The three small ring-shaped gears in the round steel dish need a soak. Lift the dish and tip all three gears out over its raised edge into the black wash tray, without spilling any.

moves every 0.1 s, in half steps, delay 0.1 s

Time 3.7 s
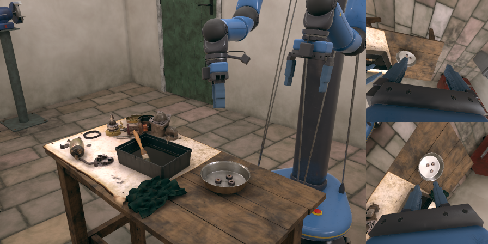C523 R527594502503594466508466406032e561540593 L586576489486598485571500429094e644555549

R501536502e500540500 L500538500e500540500
R501538502e500540500 L501538502e501540502
R500542500e500538500 L500538500e501540502
R500538500e499538498 L500536500e500540500
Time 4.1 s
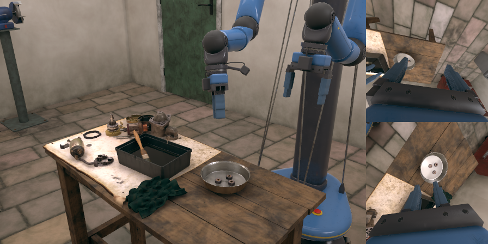C523 R527603502503594466508466406032e561549593 L586585489486598485571500429094e644564549

R500534500e500540500 L500536500e500540500
R500538500e500540500 L500540500e501540502
R501540502e500540500 L500540500e501540502
R500538500e500538500 L500536500e500540500
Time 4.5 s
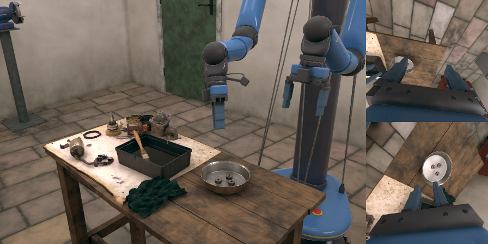C523 R527612502503594466508466406032e561558593 L586594489486598485571500429094e644573549

R500538500e499538498 L500536500e500540500
R500538500e500538500 L501540502e501540502
R500536500e500538500 L501538502e501540502
R500528500e500538500 L498528501e497538497
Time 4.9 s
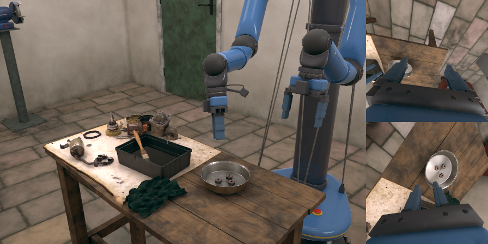C523 R527621501503594466508466406032e561566593 L586603489486598485571500429094e644582549

R500518500e500532500 L498518501e496530495
R500510503e500516500 L500508500e499516498
hold
R500500500
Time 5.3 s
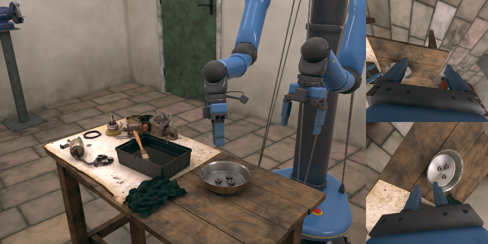C523 R527625502503594466508466406032e561573593 L586607489486598485571500429094e643588548

hold
hold
R502522490
R505544481
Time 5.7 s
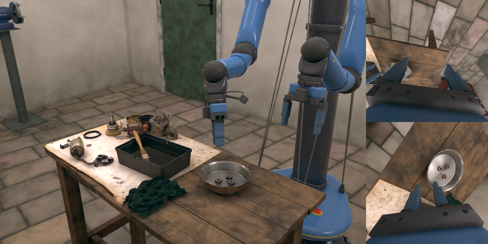C523 R527625502503594466508466406032e561573593 L586607489486598485571500429094e643588548

R504554476502500499500
R502554475
R502546480
R503532487
